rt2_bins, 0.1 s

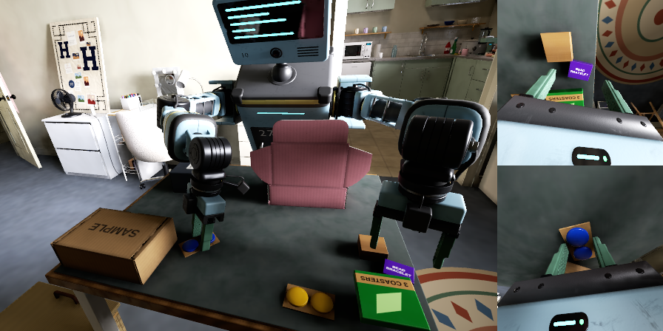R 672 -107 22, 19 -17 -97, 68 73 1, 47. L 671 306 73, 0 0 -100, 27 96 0, 88. Base. Camera 1069 148 419, -86 -27 -43, -28 96 -6

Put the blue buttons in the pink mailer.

0 128 128 134 128 128 128 154 128 128 128 128 128 128 52 128 128 128
